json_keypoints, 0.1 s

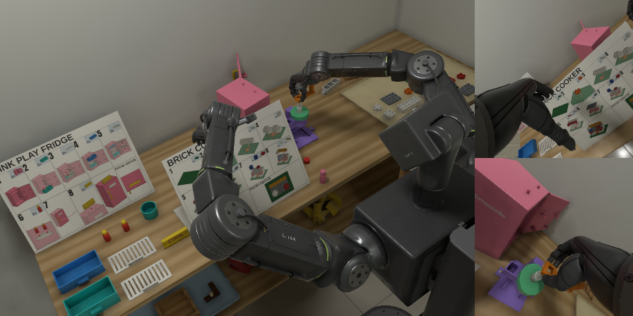R 694 -154 193, 3 -2 -100, 100 -4 3, 20, tips 13 22 104, 20 54 105, 5 55 105, -8 35 48, -18 35 44. L 507 261 340, 0 0 -100, -100 0 0, 81, tips 13 10 103, 18 -89 104, 3 -90 105, -11 -90 102, -24 -88 86. Base. Camera -315 614 1178, 64 -32 -70, -54 -84 -10
{"right": {"points": [689.5, -151.8, 313.3, 673.6, -153.7, 192.7, 713.5, -155.2, 194.1], "thumb": [12.6, 21.8, 104.3], "index": [20.2, 54.1, 105.2], "middle": [5.0, 54.8, 104.8], "ring": [-8.0, 35.1, 48.0], "little": [-18.3, 34.8, 43.9]}, "left": {"points": [507.5, 261.4, 459.8, 457.0, 261.3, 339.9, 557.6, 261.4, 339.7], "thumb": [12.6, 10.3, 103.3], "index": [17.8, -89.0, 104.3], "middle": [3.4, -89.5, 105.2], "ring": [-10.6, -90.1, 102.1], "little": [-23.7, -87.9, 85.7]}, "base": [0.0, 0.0, 0.000]}

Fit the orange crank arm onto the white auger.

{"right": {"points": [690.5, -152.4, 312.6, 680.8, -154.3, 192.4, 705.8, -155.5, 193.0], "thumb": [13.5, 29.7, 102.6], "index": [19.1, 50.3, 104.8], "middle": [5.2, 51.7, 103.9], "ring": [-8.1, 35.2, 47.7], "little": [-18.0, 34.4, 43.9]}, "left": {"points": [507.1, 261.1, 460.0, 456.7, 261.1, 340.0, 557.3, 261.2, 339.9]}, "base": [0.1, 0.0, 0.000]}
